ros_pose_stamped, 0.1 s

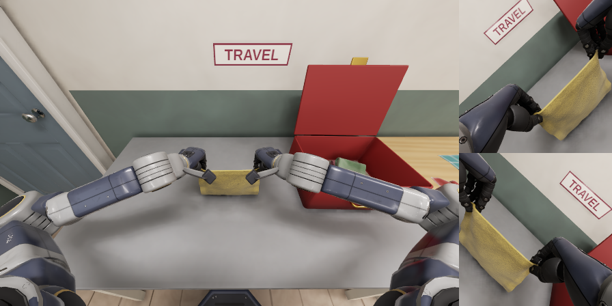R 478 -104 997, 25 6 -97, 94 24 26, 0, tips 16 45 124, 23 55 127, 2 47 124, -13 47 122, -28 49 109. L 478 99 997, 25 -6 -97, -94 23 -26, 0, tips 16 -40 125, 21 -53 126, 5 -49 127, -13 -47 122, -27 -49 109. Base. Head 0 42. Camera 117 0 1406, 74 0 -67, 0 -100 0
right_pose: {position: {x: 0.4775, y: -0.1037, z: 0.9975}, orientation: {x: 0.610, y: 0.782, z: 0.102, w: 0.083}}
right_gripper: {position: 0.0000}
right_thumb: {thumb_x: 0.0156, thumb_y: 0.0452, thumb_z: 0.1241}
right_index: {index_x: 0.0231, index_y: 0.0545, index_z: 0.1269}
right_middle: {middle_x: 0.0023, middle_y: 0.0473, middle_z: 0.1239}
right_ring: {ring_x: -0.0130, ring_y: 0.0469, ring_z: 0.1215}
right_little: {little_x: -0.0276, little_y: 0.0490, little_z: 0.1092}
left_pose: {position: {x: 0.4778, y: 0.0993, z: 0.9973}, orientation: {x: -0.613, y: 0.779, z: -0.101, w: 0.082}}
left_gripper: {position: 0.0000}
left_thumb: {thumb_x: 0.0155, thumb_y: -0.0401, thumb_z: 0.1250}
left_index: {index_x: 0.0211, index_y: -0.0531, index_z: 0.1263}
left_middle: {middle_x: 0.0052, middle_y: -0.0493, middle_z: 0.1266}
left_ring: {ring_x: -0.0125, ring_y: -0.0473, ring_z: 0.1218}
left_little: {little_x: -0.0271, little_y: -0.0487, little_z: 0.1093}
base: {forward: 0.0000, left: 0.0000, turn_left: 0.000}
head: {pan: 0.001, tilt: 0.733}

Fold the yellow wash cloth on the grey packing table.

right_pose: {position: {x: 0.4658, y: -0.1039, z: 0.9860}, orientation: {x: 0.610, y: 0.781, z: 0.101, w: 0.082}}
right_thumb: {thumb_x: 0.0195, thumb_y: 0.0784, thumb_z: 0.1057}
right_index: {index_x: 0.0183, index_y: 0.0295, index_z: 0.1155}
right_middle: {middle_x: 0.0044, middle_y: 0.0404, middle_z: 0.1201}
right_little: {little_x: -0.0280, little_y: 0.0494, little_z: 0.1091}
left_pose: {position: {x: 0.4655, y: 0.0993, z: 0.9852}, orientation: {x: -0.613, y: 0.779, z: -0.100, w: 0.082}}
left_thumb: {thumb_x: 0.0196, thumb_y: -0.0776, thumb_z: 0.1048}
left_index: {index_x: 0.0192, index_y: -0.0313, index_z: 0.1157}
left_middle: {middle_x: 0.0049, middle_y: -0.0374, middle_z: 0.1195}
left_ring: {ring_x: -0.0125, ring_y: -0.0472, ring_z: 0.1218}
left_little: {little_x: -0.0275, little_y: -0.0494, little_z: 0.1093}
base: {forward: 0.0000, left: -0.0001, turn_left: 0.000}
